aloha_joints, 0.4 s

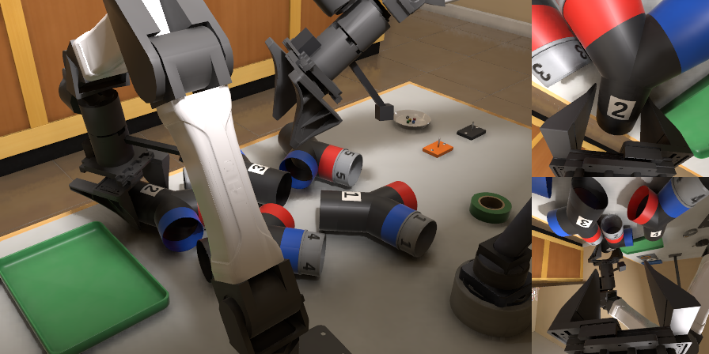R joints 58 13 91 29 82 -16, 302 116 169, 26 70 -67, -96 25 -11, 75. L joints -6 29 91 58 83 25, 422 296 22, 5 -12 -99, -51 85 -13, 75. Camera -314 537 545, 72 -45 -53, -53 -85 0
[-0.099, 0.514, 1.583, 1.010, 1.446, 0.440, 1.00, 1.019, 0.221, 1.580, 0.513, 1.426, -0.279, 1.00]

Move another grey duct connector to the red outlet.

[-0.102, 0.500, 1.548, 1.081, 1.443, 0.437, 1.00, 0.982, 0.170, 1.639, 0.563, 1.306, -0.346, 1.00]
